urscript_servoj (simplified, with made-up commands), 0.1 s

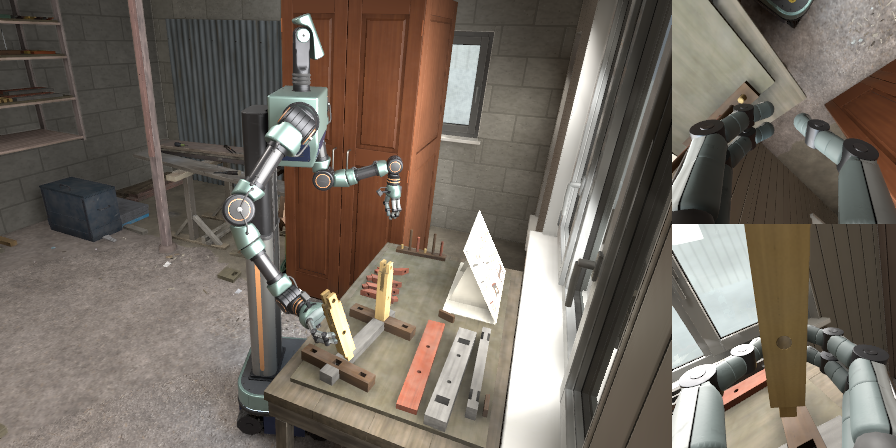R joints -40 32 74 -102 -63 -94, 248 -635 174, 70 -71 8, -66 -69 -28, 32, tips 0 -24 145, 12 25 146, -12 25 146. L joints 2 1 107 1 -109 -60, 422 243 171, 0 1 -100, -49 87 0, 19, tips 0 18 146, 12 -18 147, -12 -17 147. Torso joints 879. Base. Camera 296 -1601 915, -6 91 -40, 100 8 3
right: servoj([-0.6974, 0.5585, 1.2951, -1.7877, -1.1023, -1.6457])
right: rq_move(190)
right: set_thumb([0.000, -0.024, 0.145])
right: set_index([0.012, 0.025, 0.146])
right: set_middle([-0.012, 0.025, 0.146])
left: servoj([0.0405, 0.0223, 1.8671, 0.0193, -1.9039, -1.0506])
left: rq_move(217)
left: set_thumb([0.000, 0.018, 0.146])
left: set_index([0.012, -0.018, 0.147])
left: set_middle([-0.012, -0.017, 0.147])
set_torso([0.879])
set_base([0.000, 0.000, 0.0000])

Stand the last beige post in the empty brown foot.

right: servoj([-0.7537, 0.5833, 1.3143, -1.8600, -1.0817, -1.6791])
right: rq_move(220)
right: set_thumb([0.000, 0.004, 0.132])
right: set_index([0.012, -0.001, 0.136])
right: set_middle([-0.012, -0.001, 0.137])
left: rq_move(219)
left: set_thumb([0.000, 0.018, 0.145])
set_base([0.000, 0.000, -0.0001])
